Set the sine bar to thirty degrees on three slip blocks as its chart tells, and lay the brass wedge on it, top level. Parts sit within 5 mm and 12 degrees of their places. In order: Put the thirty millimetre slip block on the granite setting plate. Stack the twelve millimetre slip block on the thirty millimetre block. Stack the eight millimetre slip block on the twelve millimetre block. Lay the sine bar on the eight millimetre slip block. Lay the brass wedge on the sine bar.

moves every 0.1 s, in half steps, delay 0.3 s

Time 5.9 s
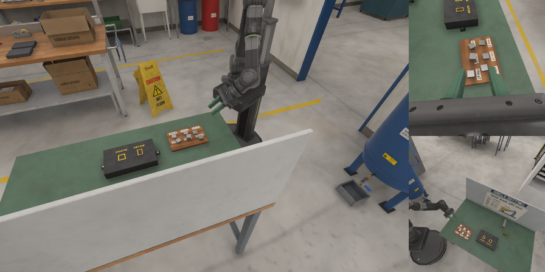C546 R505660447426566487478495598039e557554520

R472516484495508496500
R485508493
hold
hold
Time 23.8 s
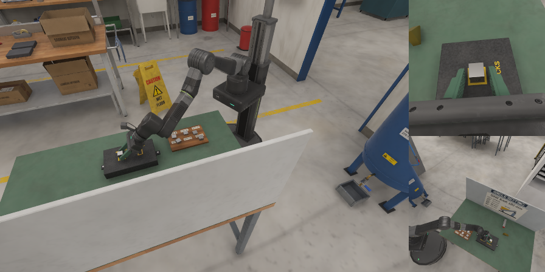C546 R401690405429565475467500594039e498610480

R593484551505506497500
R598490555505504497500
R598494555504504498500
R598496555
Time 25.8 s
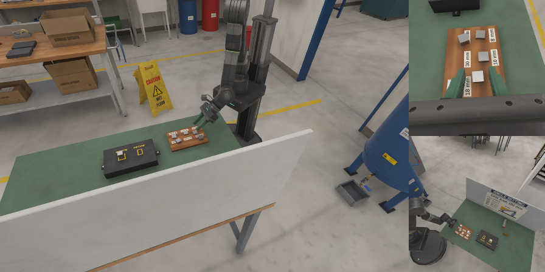C546 R489688452432569475465500594039e536565503

R496510499
R491522498
R487532497
R484534497
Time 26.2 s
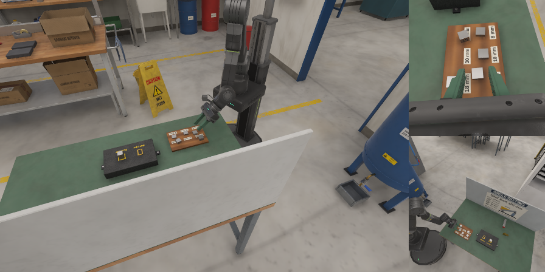C546 R489689452433570474464500593039e536565503

R486528498
R491518498
R497508500
hold
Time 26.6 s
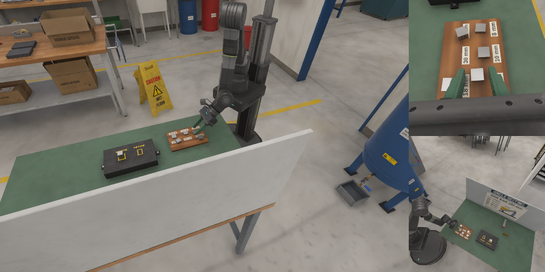C546 R487695451433570474464500593039e531569498

hold
hold
R500498503500500500461
hold
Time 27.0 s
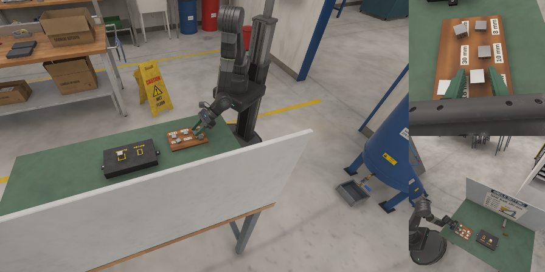C546 R485698450433570474464500593039e529572496

hold
hold
hold
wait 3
R494490498
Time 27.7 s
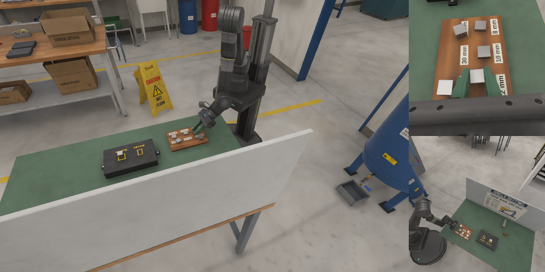C546 R485698451433570474464500593023e529571496

R482476493500502503500
R462466483503504505500
R437466470506506508500
R417468461506508508500
R410472458506508505500
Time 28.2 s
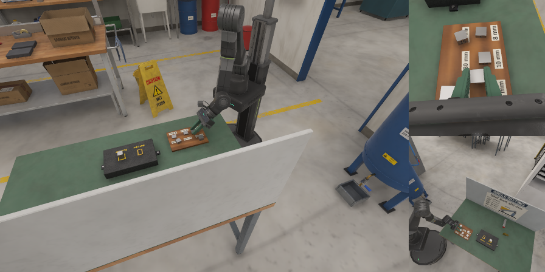C546 R483695449432569475465499594023e530571497

R407474458506506505500
R406476456505506504500
R407476455504506501500
R407476452503506500500
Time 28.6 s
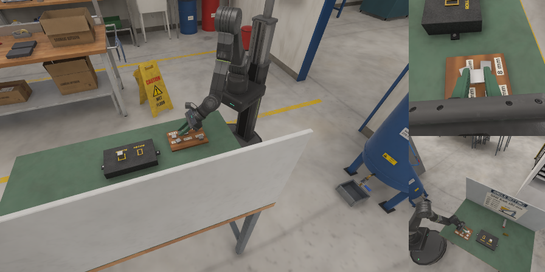C546 R465688440428567482470493595023e527572496

R407478452501504498500
R408482453500502497500
R407482452
R408480451497498497500
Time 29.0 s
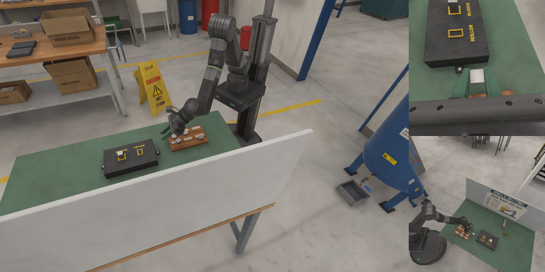C546 R444684429428568487474490596023e520578492

R407482452494496495500
R408482451493494496500
R414484453491494498500
R427488459492494501500
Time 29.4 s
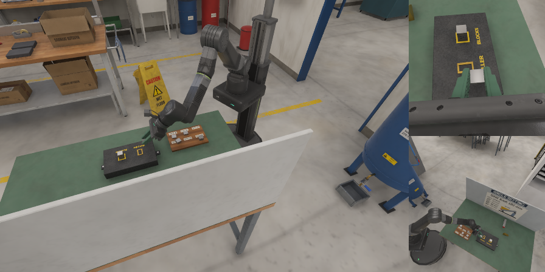C546 R424680418430570486473492596023e512588487

R442490469492494501500
R458492478494494500500
R475494486496496502500
R490498497
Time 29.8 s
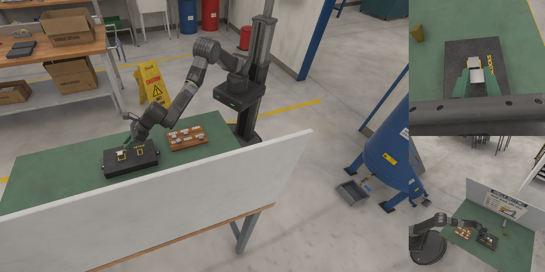C546 R407678408432570480469498595023e504599483

hold
hold
hold
R494504500502500494500
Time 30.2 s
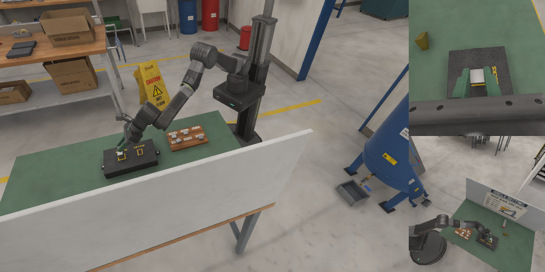C546 R402678406432570476467500594023e501604482

R488508498503500490500
R488516498503500487500
R493518499503500490500
R497516500
R500510500
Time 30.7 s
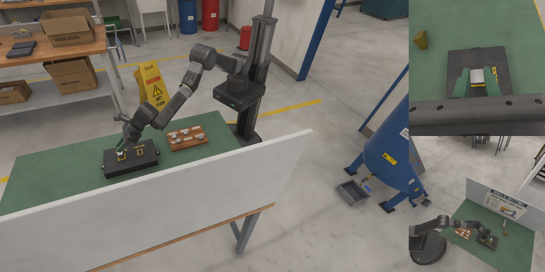C546 R401679405435572477467500594023e500607481

R502504501
hold
hold
hold
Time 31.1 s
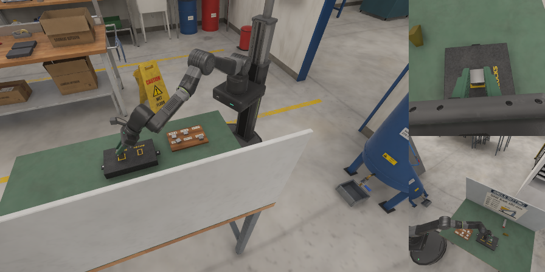C546 R400682405438576479467500594023e498611480

R500498503500500500516
hold
hold
hold
hold
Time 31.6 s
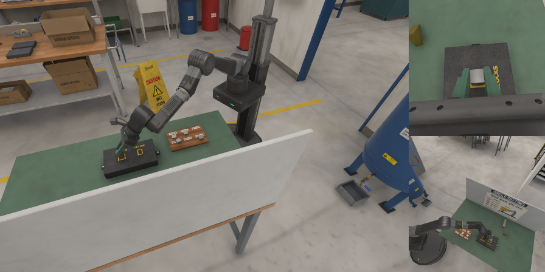C546 R400683405438576479467500594025e498611480

hold
R512480508500502500496
R528464516502504501500
R555470534506510505500
R577490552509514508500
R587502561509514511500
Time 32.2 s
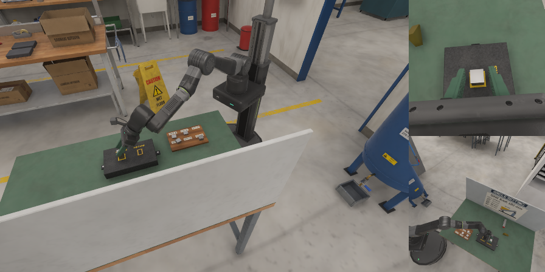C546 R400682405438576479468500595039e498610480

R590508564508514512500
R590512564505510512500
R592514562502506513500
R592516562499502510500
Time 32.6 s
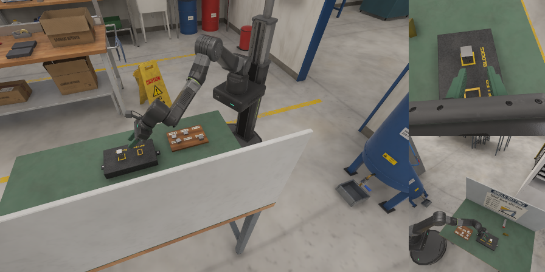C546 R415678415433573488476493597035e507594484

R591520559496500507500
R590522558493498505500
R587522555490496502500
R579520549490494499500
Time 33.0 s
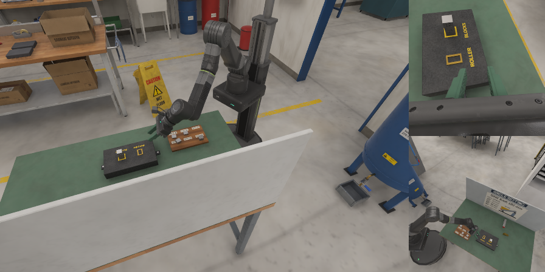C546 R435681428426566493481489598035e516583490

R566520540490496497500
R548516530491498498500
R532512522494498498500
R515506513
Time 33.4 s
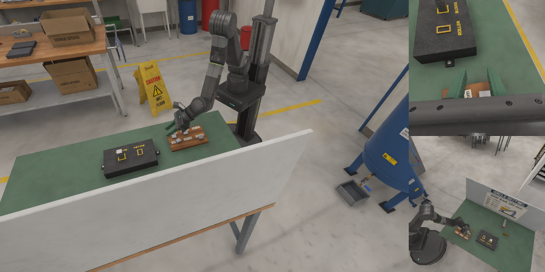C546 R453686440424564486479495598035e522575495

hold
hold
R494510500
R490522499
